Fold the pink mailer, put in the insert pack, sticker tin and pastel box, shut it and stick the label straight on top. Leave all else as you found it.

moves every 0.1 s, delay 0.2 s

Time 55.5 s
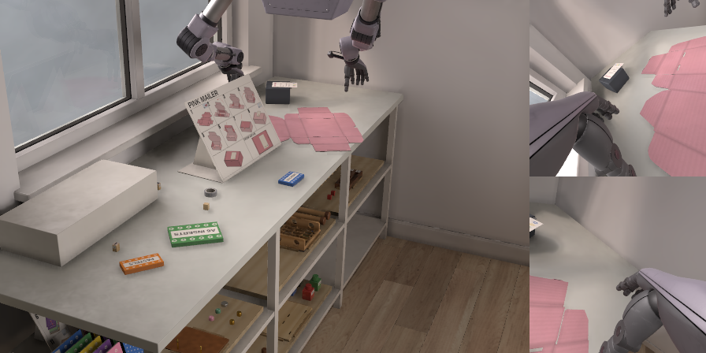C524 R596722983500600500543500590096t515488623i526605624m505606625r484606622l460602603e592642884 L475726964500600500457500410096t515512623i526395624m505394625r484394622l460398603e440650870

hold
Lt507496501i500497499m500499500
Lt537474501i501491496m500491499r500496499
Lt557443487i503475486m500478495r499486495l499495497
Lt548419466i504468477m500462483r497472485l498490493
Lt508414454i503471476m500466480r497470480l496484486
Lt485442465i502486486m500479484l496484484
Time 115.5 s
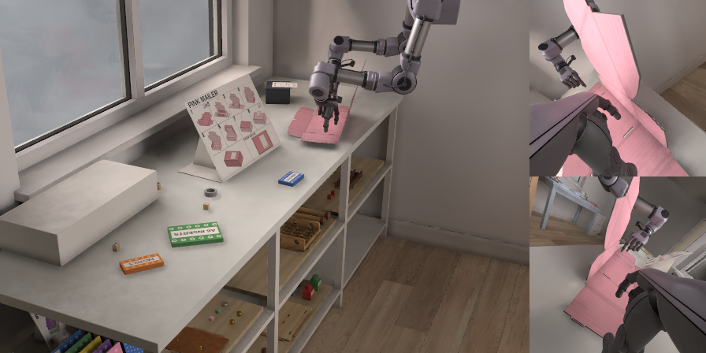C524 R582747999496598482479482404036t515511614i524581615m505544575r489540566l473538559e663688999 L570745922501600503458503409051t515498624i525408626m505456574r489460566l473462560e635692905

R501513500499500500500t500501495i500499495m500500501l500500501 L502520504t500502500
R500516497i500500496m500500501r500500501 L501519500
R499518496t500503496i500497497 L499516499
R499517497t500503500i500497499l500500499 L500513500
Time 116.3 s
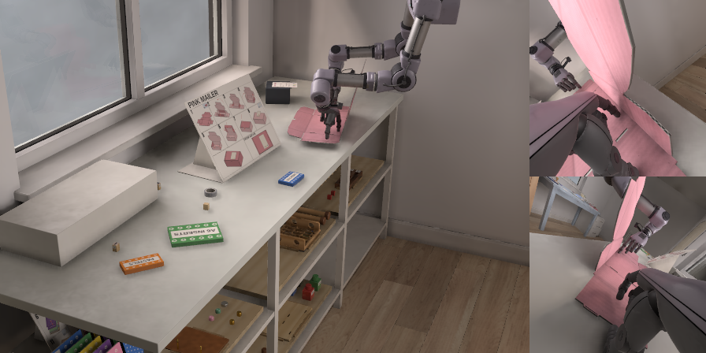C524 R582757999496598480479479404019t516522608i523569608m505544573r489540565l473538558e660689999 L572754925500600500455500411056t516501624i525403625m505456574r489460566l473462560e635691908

R499499492t499498501 Lt498502500i500504501
R499495493i500501500
R499491494 Lt497502500
R499487494 Li500504501
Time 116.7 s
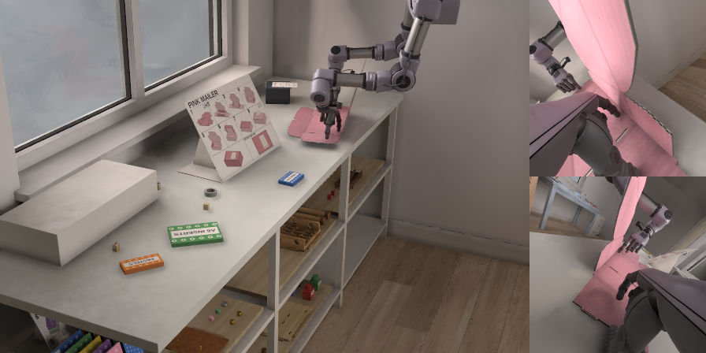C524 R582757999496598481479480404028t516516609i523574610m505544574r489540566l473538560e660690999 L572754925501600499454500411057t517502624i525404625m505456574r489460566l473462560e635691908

R499485493t499504499
R499483491t499505498 Lt496502499
R498482488t500506498 Li500504501
R497481485t500507497
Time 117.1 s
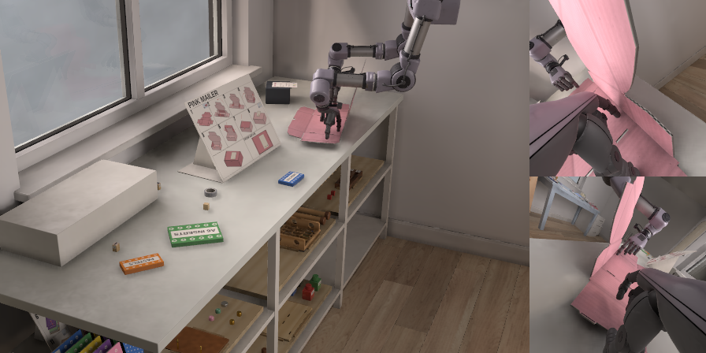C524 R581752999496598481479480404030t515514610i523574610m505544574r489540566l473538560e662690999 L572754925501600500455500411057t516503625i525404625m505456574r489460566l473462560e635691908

R496482481t500508498 Lt496501500
R495484478t500509498 Lt495500500
R496489480
Rt500508499 Li500504502
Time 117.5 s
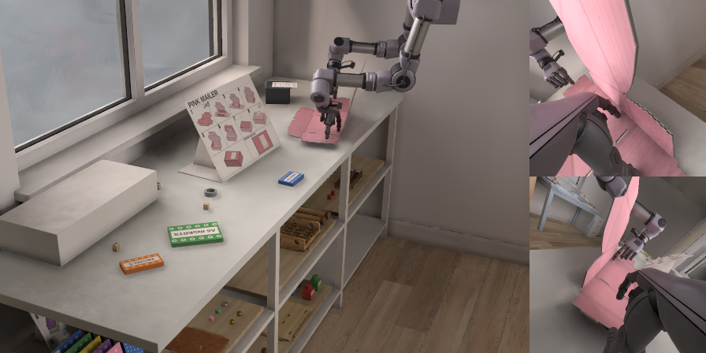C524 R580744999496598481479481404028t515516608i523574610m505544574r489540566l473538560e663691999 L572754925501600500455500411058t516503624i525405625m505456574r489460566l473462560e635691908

R499500493
Lt495501500
Rt500503501 Lt496500500i500502501
L502514500t498491501i499508501m500500498r500500499l500500499
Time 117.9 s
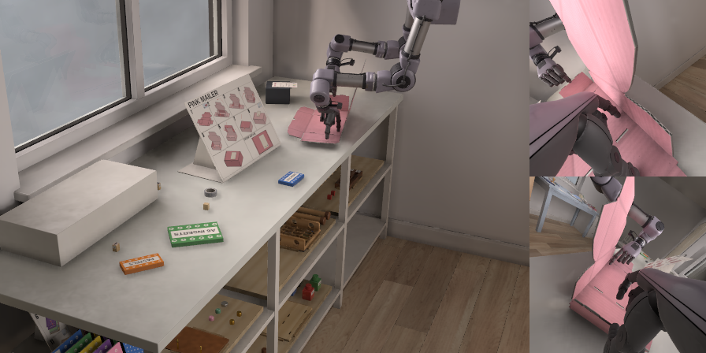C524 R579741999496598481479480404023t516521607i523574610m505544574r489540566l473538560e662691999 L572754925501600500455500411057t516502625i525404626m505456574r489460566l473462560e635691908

Rt499500502 Lt500481501i499518501m500500497r500500497l500500497
Lt500469498i497531499m500500497
Rt499498503 Lt500465498i497535499m500500497r500500497l500500497
Rt499498503 Lt500468498i497532499m500500497r500500497l500500498
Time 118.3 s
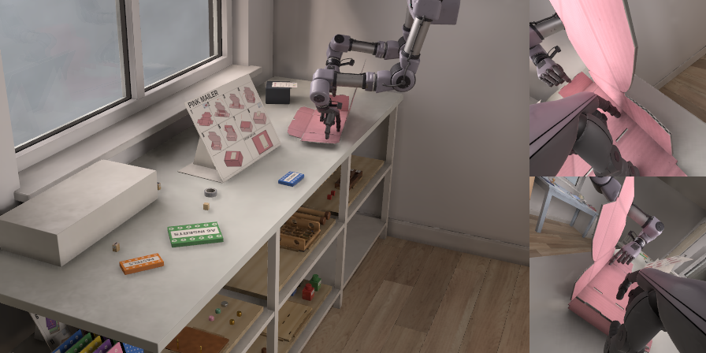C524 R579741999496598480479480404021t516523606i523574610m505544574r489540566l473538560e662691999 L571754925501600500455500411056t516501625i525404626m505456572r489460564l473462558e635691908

Rt499497504 Lt500479499i498525498m500500497r500500497l500500498
R502503499 Lt500493500i499514499m500500497r500500497l500500498
R504505508t498498503 Lt500499500i500507499m500500497r500499497l500500498
R505508518i500499500 Lt499504500i500501500m500500497r500499497l500499498
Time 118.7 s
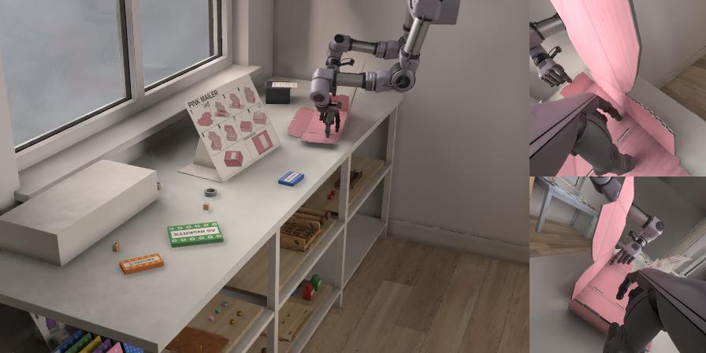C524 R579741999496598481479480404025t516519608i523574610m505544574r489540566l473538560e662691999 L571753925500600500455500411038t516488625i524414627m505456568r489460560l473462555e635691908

R496507521499502500500t498501502 Lt499506500i500498500m500500497l500499498
R482503517499503500500t500503500 Lt499509500i500497500m500499498r500499499
R466499505499505499500t501507498i500496499m500500499r500500499l500500499 Lt499510500i500495500m500499500r500499501l500499500
R454497495500506499500t501496499i500499500m500500499r500500499l500500499 Lt499511500m500500503r500500502l500500501
